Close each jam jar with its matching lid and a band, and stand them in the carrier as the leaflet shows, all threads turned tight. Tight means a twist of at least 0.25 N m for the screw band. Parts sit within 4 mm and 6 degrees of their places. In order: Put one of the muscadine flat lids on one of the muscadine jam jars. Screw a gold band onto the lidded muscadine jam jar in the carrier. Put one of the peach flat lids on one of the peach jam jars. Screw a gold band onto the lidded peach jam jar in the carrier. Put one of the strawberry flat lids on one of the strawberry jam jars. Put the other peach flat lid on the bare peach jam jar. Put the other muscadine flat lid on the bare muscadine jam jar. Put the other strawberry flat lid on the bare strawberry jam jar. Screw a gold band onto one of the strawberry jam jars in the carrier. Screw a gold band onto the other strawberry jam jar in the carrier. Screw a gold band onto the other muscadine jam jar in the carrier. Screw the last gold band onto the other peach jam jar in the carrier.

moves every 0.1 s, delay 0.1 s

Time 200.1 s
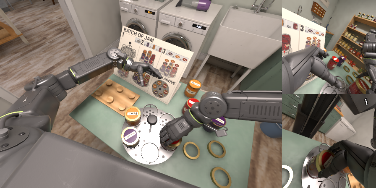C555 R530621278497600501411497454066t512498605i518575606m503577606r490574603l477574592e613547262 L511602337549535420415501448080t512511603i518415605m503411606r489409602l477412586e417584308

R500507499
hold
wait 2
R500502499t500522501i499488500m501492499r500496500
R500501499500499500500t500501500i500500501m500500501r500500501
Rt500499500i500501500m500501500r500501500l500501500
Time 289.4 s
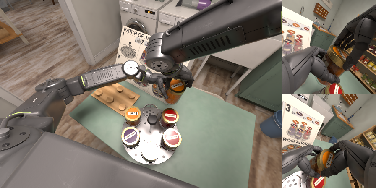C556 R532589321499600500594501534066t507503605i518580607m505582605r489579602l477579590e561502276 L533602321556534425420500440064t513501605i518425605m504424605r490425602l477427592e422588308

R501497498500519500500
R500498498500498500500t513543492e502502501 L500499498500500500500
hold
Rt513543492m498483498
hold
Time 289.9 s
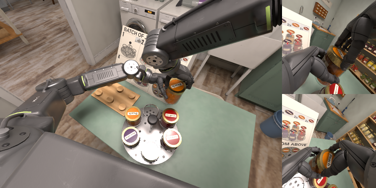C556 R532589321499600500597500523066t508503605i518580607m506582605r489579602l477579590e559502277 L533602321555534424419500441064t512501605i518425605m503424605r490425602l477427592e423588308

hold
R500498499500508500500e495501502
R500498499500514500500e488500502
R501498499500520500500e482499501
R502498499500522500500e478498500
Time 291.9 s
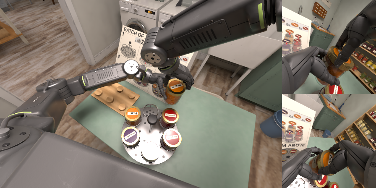C556 R532589321499600500599501513063t515504606i516579607m504581605r489579602l477579590e556502277 L533601320555534424419500442072t511505604i518421605m504420606r490420602l477425592e423588308

R487498495500482500500e507503502 L482499525i500494499r500494500l500493496
R482498494500476500500t498542491i500481501m501484499e510506504 L475499535r500496500l500495497
R476500493500468500500e513510506 L469499544500502500500r500497500l499496498
R471502493500461500500e516514508 L467499549500504500500
R468508492501454500500e516517509 L470499549500505500500
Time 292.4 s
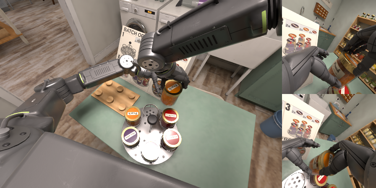C556 R527589320500600500594500534064t512504605i517578607m504581605r489580602l477579590e558504278 L526602330555534423419500442080t512510603i518411604m504410606r489411602l477412586e422588308

R466513491501451500500e511515508 L475498545501506500500
R468521491500452500500e509518510 L481498536501505500500
R472528491500455500500e508522512 L486497527501505500500
R479533492500463500500e510528514 L491498516
R485534494500470501500
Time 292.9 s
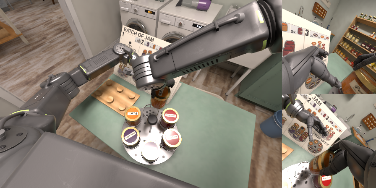C556 R515595317501600500558500582064t511504605i517578607m504582605r490580602l477579590e562510281 L516601347549534420415501448080t512510603i518411604m504410606r489410602l476412586e427585312

R492530496500479501500 L499499503
R496523497500486501500
R499515497500492500500
hold
R500502498500498500500
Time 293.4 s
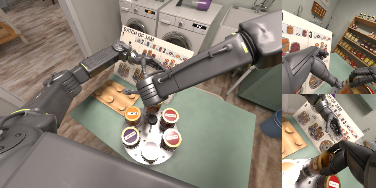C556 R511606316500600500532500595064t511504605i517578607m504582605r489580602l477579590e564518285 L515601349548534419414501449080t512510603i518411604m504410606r489410602l476412586e429584313

hold
hold
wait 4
R502498499
hold
hold
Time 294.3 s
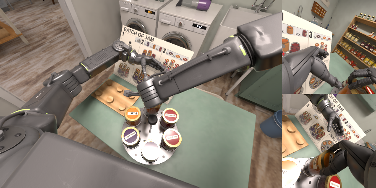C556 R511607316500600500530500595064t511504605i517578607m504582605r489580602l477579590e565519286 L515601349548534419414501449080t512510603i518411604m504410606r489410602l476412586e429584313

hold
hold
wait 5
R498500498500500499500
R496503499499500499500e498510505
R494507499e498517507
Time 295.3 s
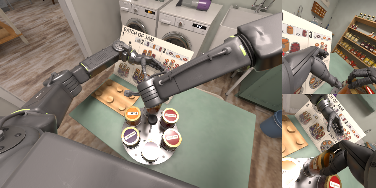C556 R511608316501600500530500595064t511504605i517578607m504582605r489580602l477579590e564519286 L515601349548534419414501449080t512510603i518411604m504410606r489410602l476412586e429584313

R493511499498500499500e499522509
R495512499498500498500e499522508
R496512499i499483501r501490501e500521507
R498510499e502521506
R499507499499500499500e503516504
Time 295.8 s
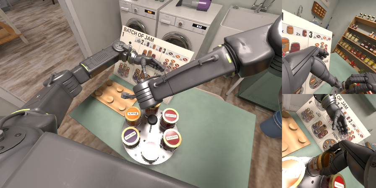C556 R509612317502600497530502595064t511504605i517578607m504582605r489581602l477579590e564526288 L515601349548534419414501449080t512510603i518411604m504410606r489410602l476412586e429584313

R500504499499500499500e503512503
hold
hold
hold
hold
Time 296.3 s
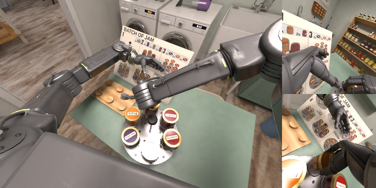C556 R509615317503600496530503595064t511504605i517578607m504582605r489581602l477579590e565530290 L515601349548534419414501449080t512510603i518411604m504410606r489410602l476412586e429584313

R501505498e504512502
R501512498e505523504
R502518497
R502519498 L501499498
R501516497
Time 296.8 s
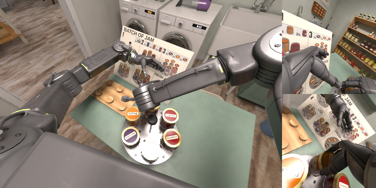C556 R509619317503600496530503595064t511504605i517578607m504582605r489581602l477579590e566535291 L515602349548534419414501449080t512510603i518411604m504410606r489410602l476412586e430584313

R501512497
R501507498
R501503498
hold
hold
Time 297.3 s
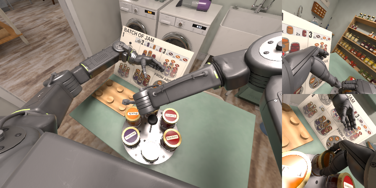C555 R509622317504600497530502595064t511504605i517579607m504582605r489581602l477579590e566539292 L515602349548534419414501449080t512510603i518411604m504410606r489410602l476412586e430584314

R502500499t501536494i499485501m500486499r501492501
Rt500515500i500494501m500494500r501497500
Rt500499500i500501500m500501500r500501500
Rl500501500
Rt499499500i500501500m500502500r500502500l500502499
R501500498t499499500i500501499m500502500r500503500l500503499
Rt499496500i500502500m500505500r500505500l500504498
R501498498t500491498i500505498m499506500r500507500l499508496
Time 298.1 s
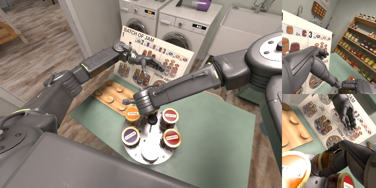C556 R509622317504600496530502595070t511500605i518581607m505584605r489583602l477579590e566539291 L515602349548534419414501449080t512510603i518411604m504410606r489410602l476412586e430584313

R501490498t501490498i500508498
R501477498501500501500t502493498l499506497e501478496
R503461496e498453490
R506447493501500502500e499436482
R512439485e503425473
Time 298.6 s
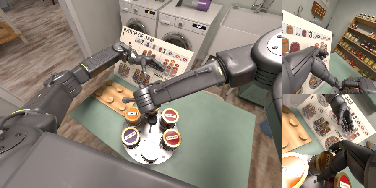C556 R509617316503600497530502595081t512490603i518589604m504590605r489590602l476588586e566534290 L515602349548534419414501449080t512510603i518411604m504410606r489410602l476412586e429584313

R519437477501500502500e515430466
R524444471
R526454469501500501500
R524466472501500501500t500499500
R520476477
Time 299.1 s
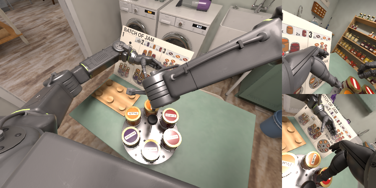C555 R516596309501600499530501595081t513490603i518589604m504590605r489590602l476588585e571510280 L515601349548534419414501449080t512510603i518411604m504410606r489410602l476412586e430584314

R513486484
hold
R503497495
hold
hold
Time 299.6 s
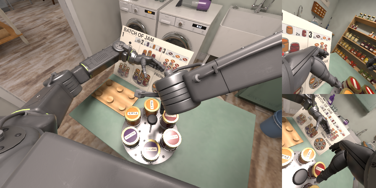C555 R521590304500600499530501595081t512489603i518589604m504590605r489590602l476588585e577505274 L515601349548534419414501449080t512510603i518411604m504410606r489410602l476412586e429584314

hold
hold
hold
hold
hold
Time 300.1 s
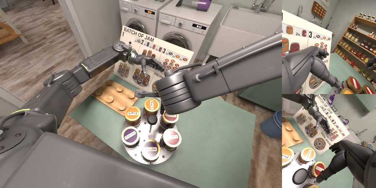C555 R521590303500600499530501595081t512489603i518589604m504590605r489590602l476588585e577505274 L515601349548534419414501449080t512510603i518411604m504410606r489410602l476412586e429584314

hold
hold
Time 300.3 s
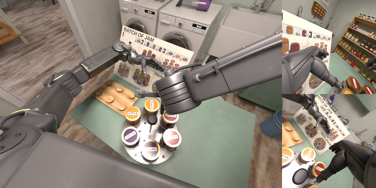C555 R521590303500600499530501595081t512489603i518589604m504590605r489590602l476588585e577505274 L515601349548534419414501449080t512510603i518411604m504410606r489410602l476412586e429584314

hold
hold
hold
hold
hold
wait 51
done
